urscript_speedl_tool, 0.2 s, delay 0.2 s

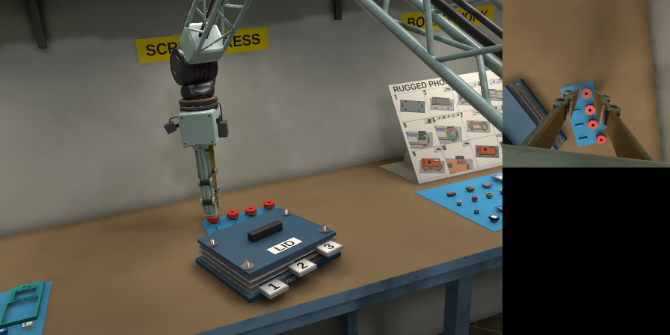R -137 419 1013, 0 100 0, 5 0 100, 41. Base. Camera 1277, -3 31 95, 100 9 0

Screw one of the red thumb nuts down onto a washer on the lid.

speedl(in_tool([0.001, 0.001, 0.020, 0.00, 0.00, 0.00]), a=5)
rq_move(195)
set_base([0.000, 0.000, 0.00])
